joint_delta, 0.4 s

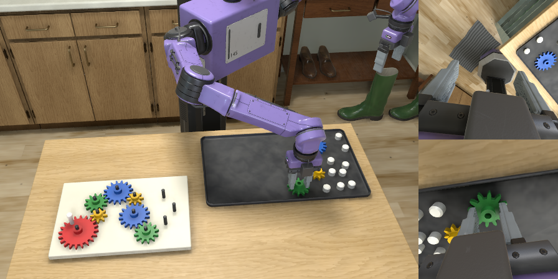R joints 104 35 62 76 -48 -87 96, 596 -221 898, 0 1 -100, -56 -83 0, 36. L joints 147 20 30 78 -3 -96 53, 556 211 1125, 0 0 -100, 0 -100 0, 94. Torso joints 732. Base. Camera 1094 -1007 1912, -55 48 -68, 66 75 -1

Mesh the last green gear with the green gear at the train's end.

R499499501498500500499464 B500500500
